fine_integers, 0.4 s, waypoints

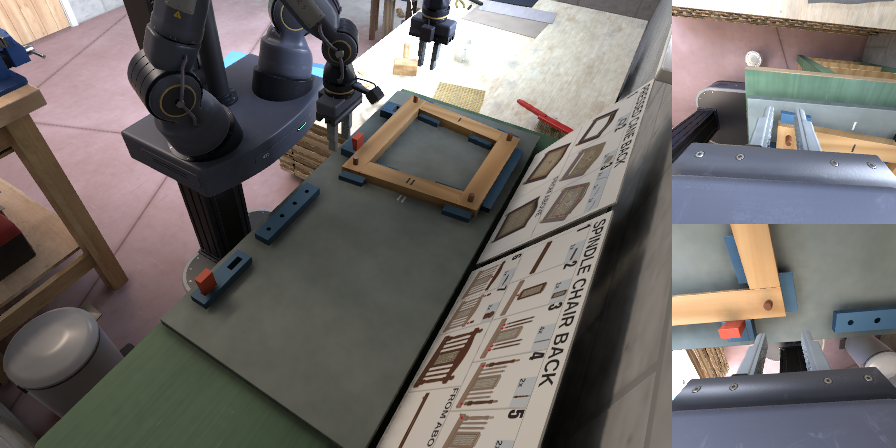R 318 17 117, 0 0 -100, 0 -100 0, 42. L 335 441 119, 0 0 -100, 100 0 0, 26. Base. Camera 752 -663 719, -37 56 -74, 84 54 0
31822,1739,11740,-31408,1,32,4188,33471,44063,11893,22211,22206,-75,2557,0,0,0

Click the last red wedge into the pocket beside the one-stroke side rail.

31408,-8787,11728,-31458,2,56,4188,32559,48218,11871,22204,22201,2,2557,-2,-6,-2
